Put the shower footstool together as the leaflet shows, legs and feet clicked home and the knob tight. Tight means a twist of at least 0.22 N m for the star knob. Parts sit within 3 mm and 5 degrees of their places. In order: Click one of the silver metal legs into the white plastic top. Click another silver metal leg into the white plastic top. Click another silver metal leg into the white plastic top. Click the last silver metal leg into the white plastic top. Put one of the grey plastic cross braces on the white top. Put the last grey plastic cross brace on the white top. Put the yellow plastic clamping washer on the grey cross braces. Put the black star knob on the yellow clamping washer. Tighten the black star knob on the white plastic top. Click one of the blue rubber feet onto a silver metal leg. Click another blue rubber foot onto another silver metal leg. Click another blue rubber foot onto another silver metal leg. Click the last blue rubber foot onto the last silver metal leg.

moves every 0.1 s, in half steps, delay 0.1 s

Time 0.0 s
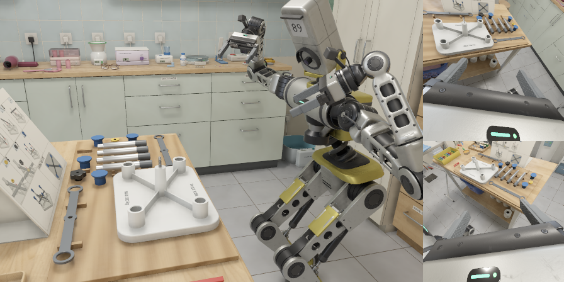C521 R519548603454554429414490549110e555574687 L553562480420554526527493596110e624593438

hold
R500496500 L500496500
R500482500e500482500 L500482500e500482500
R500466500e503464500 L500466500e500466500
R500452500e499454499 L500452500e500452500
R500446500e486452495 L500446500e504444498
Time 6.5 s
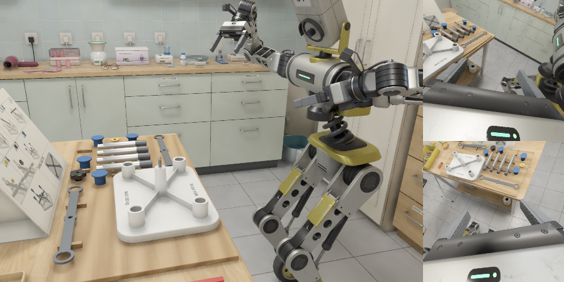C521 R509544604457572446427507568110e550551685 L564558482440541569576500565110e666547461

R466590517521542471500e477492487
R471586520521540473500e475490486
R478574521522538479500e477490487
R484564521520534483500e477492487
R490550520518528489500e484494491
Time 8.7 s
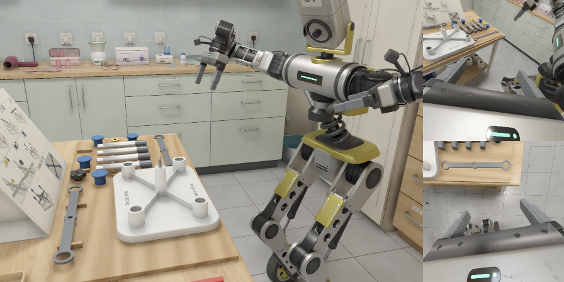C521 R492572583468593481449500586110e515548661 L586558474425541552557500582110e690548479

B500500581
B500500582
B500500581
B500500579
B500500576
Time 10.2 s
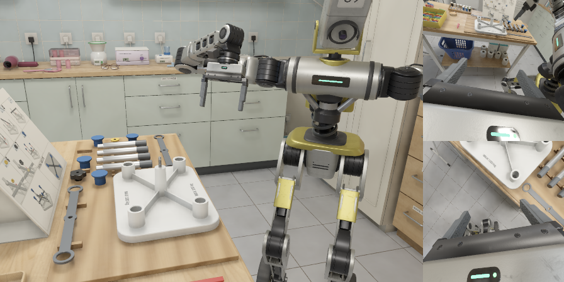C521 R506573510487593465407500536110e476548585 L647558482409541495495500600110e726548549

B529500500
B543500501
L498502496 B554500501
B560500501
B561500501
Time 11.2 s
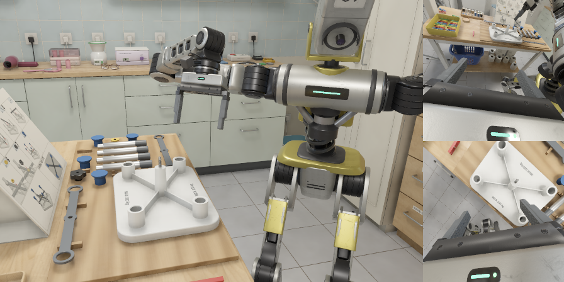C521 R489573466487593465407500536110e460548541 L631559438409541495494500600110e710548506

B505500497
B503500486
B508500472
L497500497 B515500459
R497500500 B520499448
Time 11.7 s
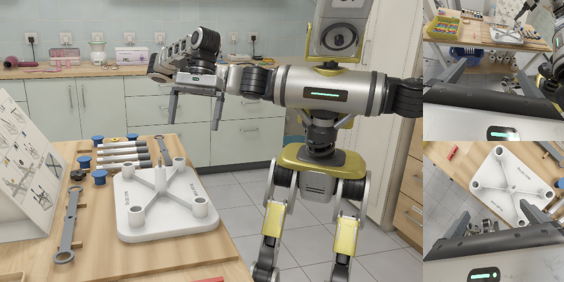C521 R486572465485593465408500539110e459548541 L626558432409541498498500600110e707548496

B523499438
L497500500 B525498431
B526498426
B527498424
B527498424
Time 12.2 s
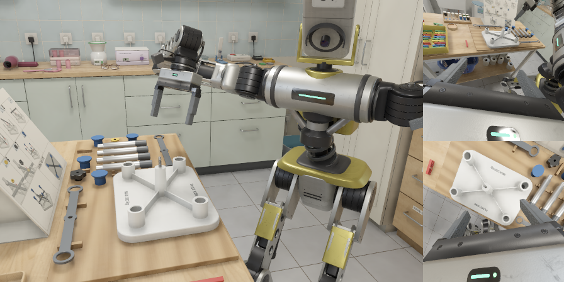C521 R470572480478593470420500559110e462548560 L598559415411541520521500598110e693548458

B526498427
B523499433
B520499442
B517499452
B513499464
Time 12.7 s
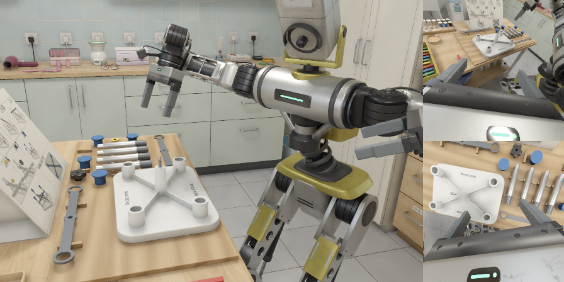C521 R457572500471593476437500578110e470548580 L565559404419541542546500589110e667548422

B508500477
R501500499 L503500500 B503500490
L504500498
B500500499
B501500496
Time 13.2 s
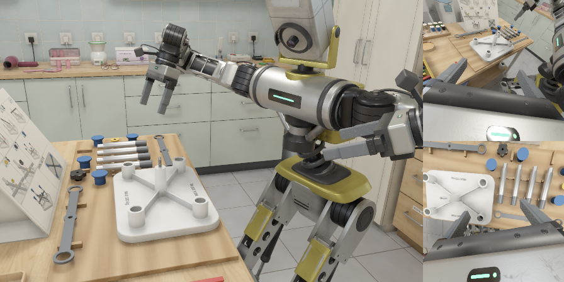C521 R455572506469593479444500583110e473548585 L555559402422541548552500585110e658548413

B502500494
B503500493
B503500492
B504500490
B504500489
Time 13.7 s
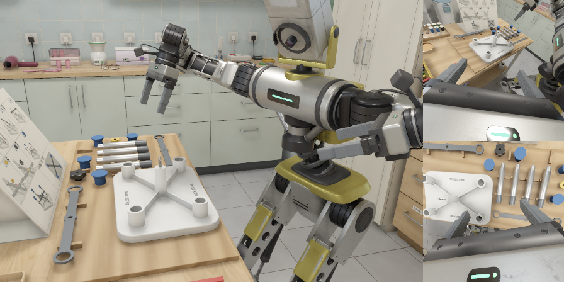C521 R454573508468593479445500584110e474548587 L552559402423541549554500584110e656548411

B504500488
B505500487
B505500485
L500500500 B505500484
B506500484
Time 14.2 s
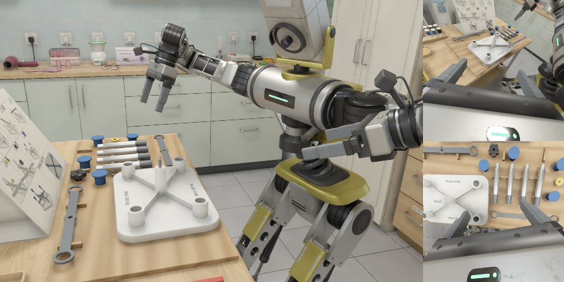C521 R453572512468593481449500586110e476548590 L545559402426541553558500582110e650548405

B506500484
B506500483
B506500482
B506500482
B506500482
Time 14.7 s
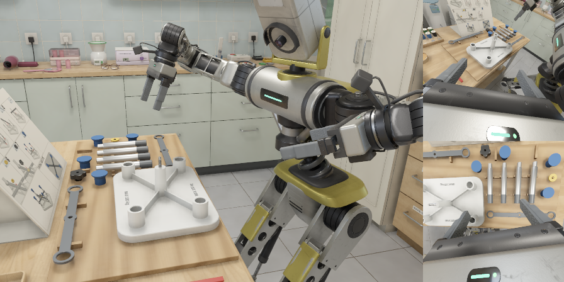C521 R451572518466593483455500589110e480548593 L537558402429541558563500578110e641548399

B507500482
B507500482
B506500483
B506500483
B506500483
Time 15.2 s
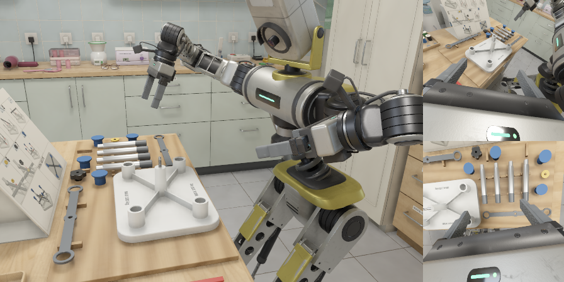C521 R450573524465593485461500592110e484548597 L528559402433541562568500573110e632548393

B506500484
B505500485
B505500486
B504500487
B504500488
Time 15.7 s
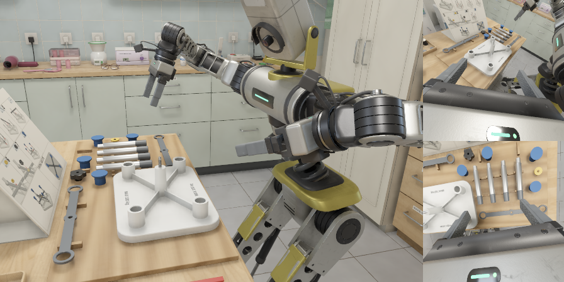C521 R449572529465593487466500594110e487548601 L520559403437541566572500569110e623548388

B504500489
B504500491
B503500492
B502499493
B501500495
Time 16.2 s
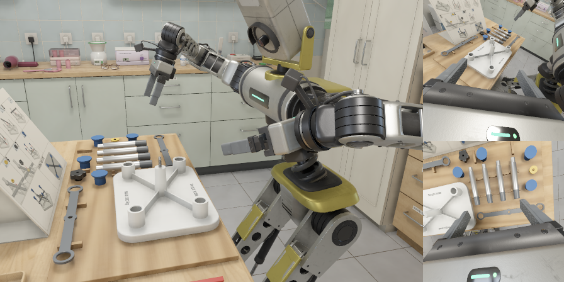C521 R449573532464593489470500595110e490548603 L515559404439541568575500566110e617548384

B501500497
hold
hold
R500500500
hold
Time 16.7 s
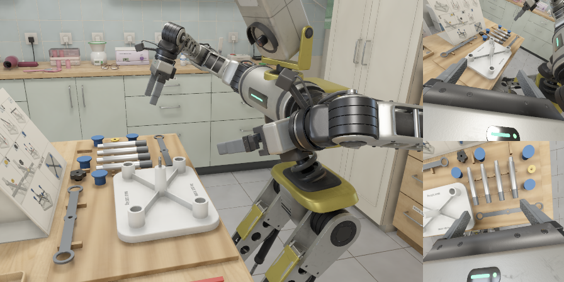C521 R449573533464593489471500596110e490548603 L514559405440541569575500566110e616548384

hold
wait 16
R491514486502500491460
R480528471505500483460
R471540458507502474460
R466548451508502470466
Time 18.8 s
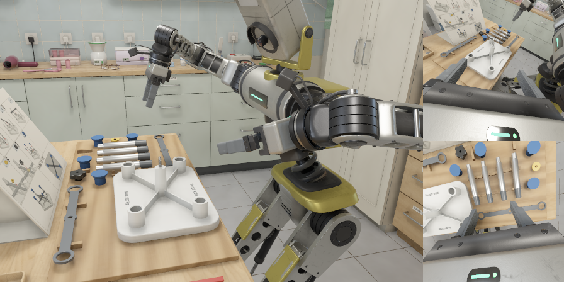C521 R446576529472596491471500596061e486547600 L514559405440541569575500566110e616548384

R463554445510502468500
R461554441510502468500
R461554441509502465500
R461554441509500465500
R464554444508500467500
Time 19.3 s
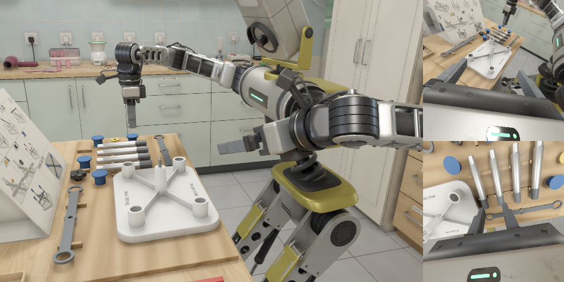C521 R436590514503600501473500596037e467545581 L514559405440541569575500566110e616548384

R467552449507502471500
R474546460506502478500
R480538471505500486500
R489528485502500491500
R494518495
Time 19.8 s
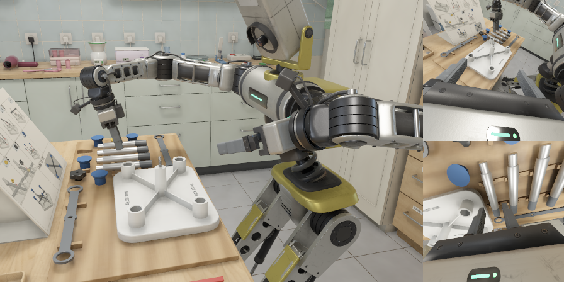C521 R429603503524597507474500596037e456550561 L514559404440541569575500566110e616548384

hold
hold
hold
R500516500
R500534500
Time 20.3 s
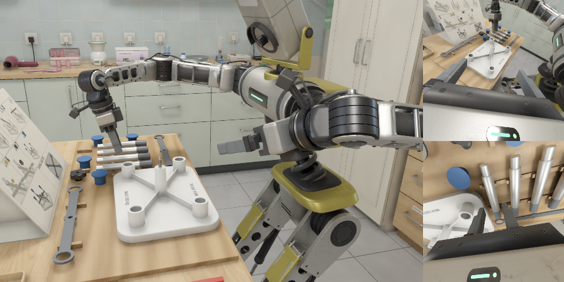C521 R429604503525597507474500596037e456552559 L514559405440541569575500566110e616548384

R500548500
R500554500e500516500
R500554500
R501546499
R501534499
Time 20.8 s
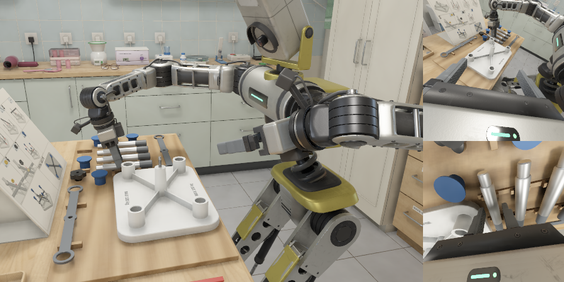C521 R429617503525597507474500596037e456556559 L514559405440541569575500566110e616548384

R500524500
R499512501
R500504500
hold
R500502500500500500463
hold
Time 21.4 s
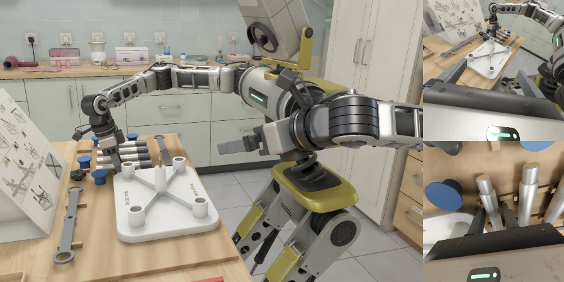C521 R429622503525597507474500596037e456558559 L514559405440541569575500566110e616548384

hold
hold
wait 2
R500488500
R500474500
R501458496497498500500
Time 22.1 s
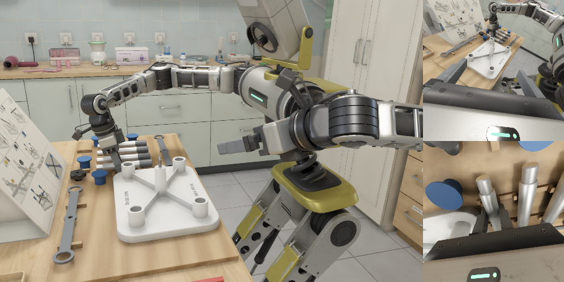C521 R429620503525597507474500596023e456558559 L514559405440541569575500566110e616548384

R502450489494496500500
R505448480489490503500
R507454471483484507500
R511462461478480507500
R513470455474478509500
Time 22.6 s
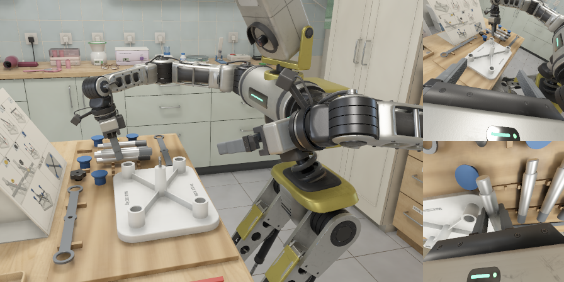C521 R430608498521598499465508593023e456554560 L514559405440541569575500566110e616548384

R514472451471476509500
R514472451471476509500
R513472450471476509500
R513472450472474510500
R514474451472474510500
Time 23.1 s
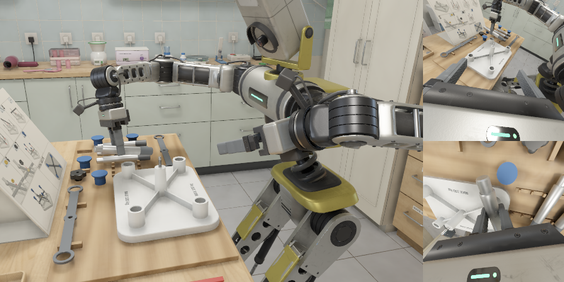C521 R434601485516596478444527578023e457554562 L514559405440541569575500566110e616548384

R517474451471476509500
R516476452471476509500
R514476451469474510500
R516478450469474510500
R517480451471476509500
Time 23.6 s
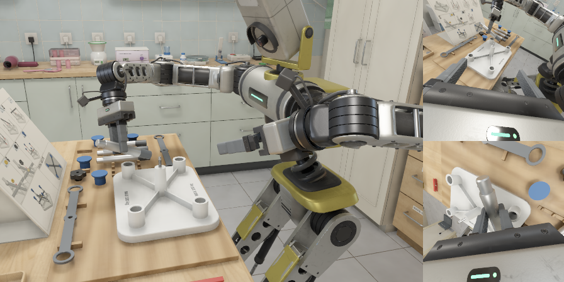C521 R438594472515589456425539554023e457556562 L514559405440541569575500566110e616548384

R517480451472476510500e498512493
R517480451472474510500e498510493
R517478451471474509500
R519478452471476509500
R519476452469476510500
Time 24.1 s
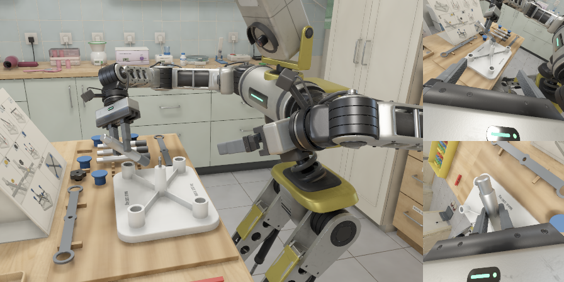C521 R443589459521576439413543523023e456560560 L514559404440541569575500566110e616548384

R519478452469474510500
R517480454471474509500
R517480454472476510500
R519480455472476510500
R520482454471474509500
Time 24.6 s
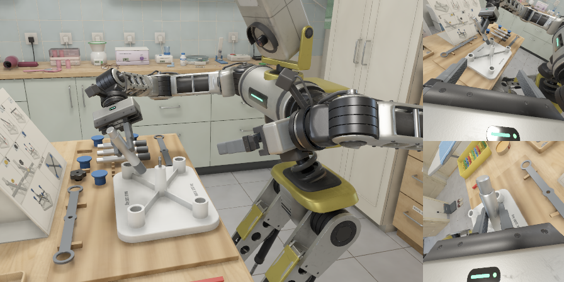C521 R448583446530560426407536492023e455567554 L514559405440541569575500566110e616548384

R519486455471474509500
R519488455472476510500
R520486456472476510500
R520486456471476509500
R519488458471476509500
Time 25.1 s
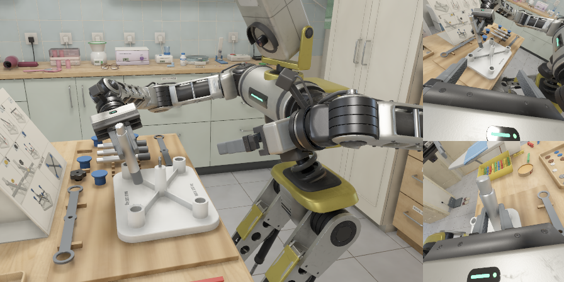C521 R453579434544543421410522462023e455574543 L514559405440541569575500566110e616548384

R519490458472476510500
R519494461472478510500
R518498465476480508500
R513508474482484505500
R508514483488490505500
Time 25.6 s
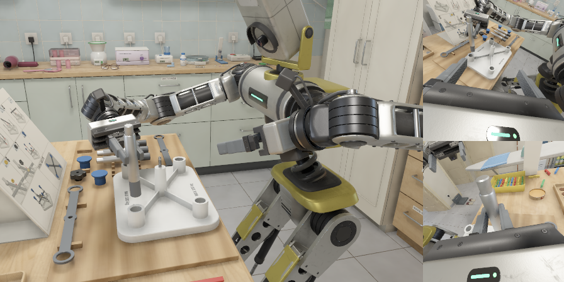C521 R458577424557528423419503441023e458580530 L514559405440541569575500566110e616548384

R502516491493496502500
R501512499
R500508500
hold
hold
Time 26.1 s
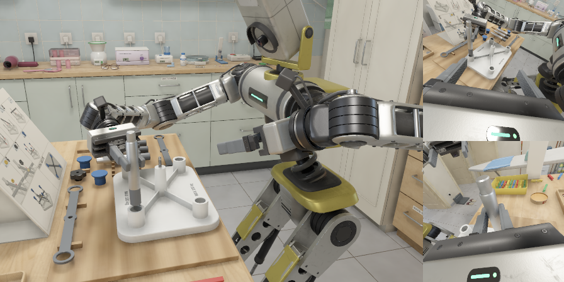C521 R459581423559525424421500439023e459583527 L514559405440541569575500566110e616548384

hold
R500506500501498501500
R500512500
R501516499
R501520499
R500526500
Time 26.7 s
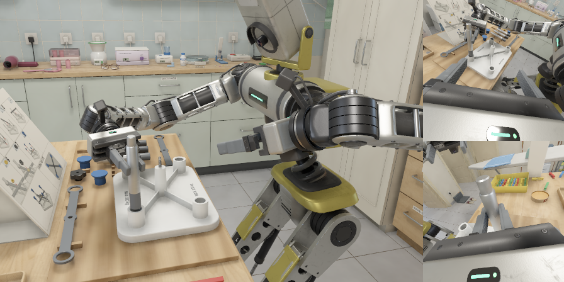C521 R459583422560526424422500438023e459584526 L514559405440541569575500566110e616548384

R500534500
R500538500
R500540500
R500536500
R500530500
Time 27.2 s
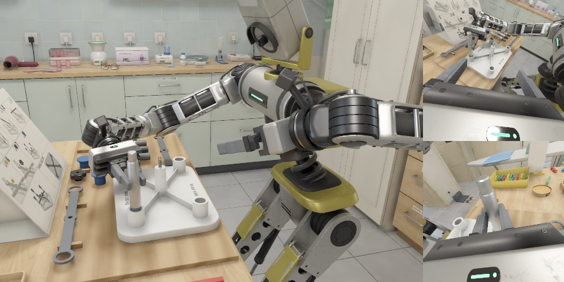C521 R459593422560526424422500438023e461588526 L514559405440541569575500566110e616548384

R500522500
R500526500
R500526500
hold
R500518500
R500508500
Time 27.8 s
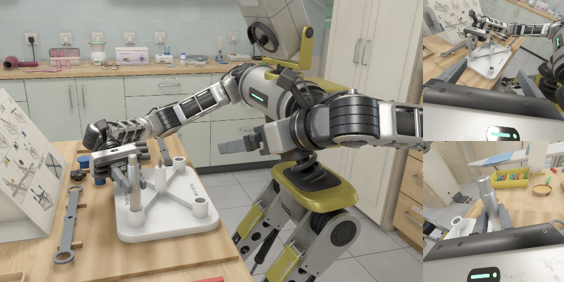C521 R459594422560525424421499438023e462589526 L514558405440541569575500566110e616548384

R500500500
R500494500
R500492500
hold
hold
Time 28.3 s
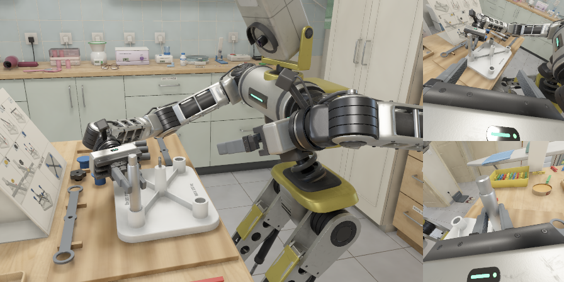C521 R459594422560526424421500438023e462589527 L514559404440541569575500566110e616548384

hold
hold
hold
R500500500
R500504500500500500525
R501504501
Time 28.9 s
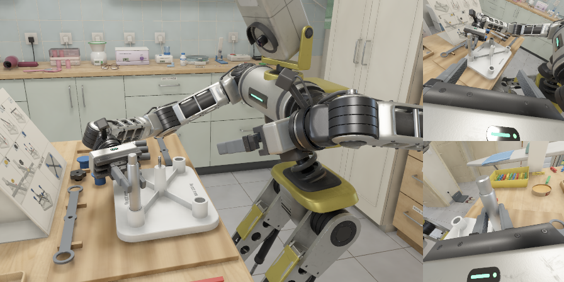C521 R459593422559526424421499438026e462589527 L514558404440541569575500566110e616548384

hold
hold
R497502503
R488492516
R476480530
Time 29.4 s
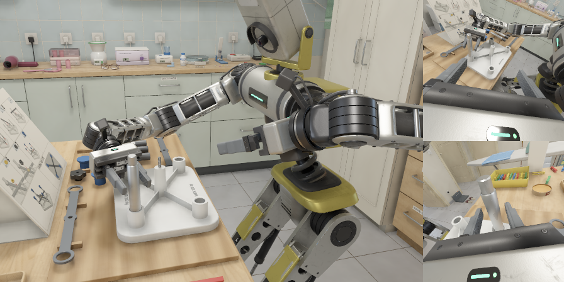C521 R459593423560526424421499438048e462589527 L514559405440541569575500566110e616548384

R467474543503502500500
R465474552507504498500
R466480553512508495500
R472490550519514493500
R477500547524518492500
